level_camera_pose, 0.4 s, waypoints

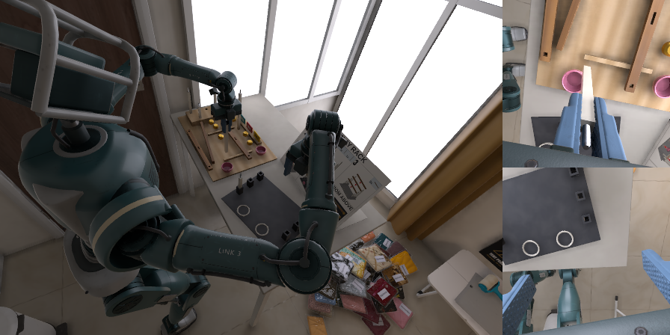R 187 541 433, 1 100 -2, 64 -2 -77, 110. L -53 659 799, 0 100 0, 88 0 47, 11. Base. Camera 869, 6 74 67, 100 -8 0
R547635358501600498564498423110 L487665450500600500588500547011 B500500500

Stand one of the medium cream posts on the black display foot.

L513666419501600500575499566000
